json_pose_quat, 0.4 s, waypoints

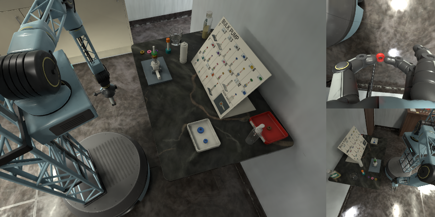R 294 376 408, 2 1 -100, 17 99 1, 17, tips 0 -22 158, 30 95 176, 0 18 161, -30 95 177. Camera 202 -561 1551, 27 48 -83, 84 -54 -4
{"arm": {"position": [0.294, 0.376, 0.408], "rotation": [0.009, 0.085, 0.996, 0.004], "gripper": 0.017, "thumb": [0.000, -0.022, 0.158], "index": [0.030, 0.095, 0.176], "middle": [0.000, 0.018, 0.161], "ring": [-0.030, 0.095, 0.177]}}

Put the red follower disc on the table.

{"arm": {"position": [0.294, 0.376, 0.527], "rotation": [0.006, 0.085, 0.996, -0.003], "gripper": 0.002, "thumb": [0.000, -0.017, 0.156], "index": [0.030, 0.094, 0.176], "middle": [0.000, 0.012, 0.158]}}
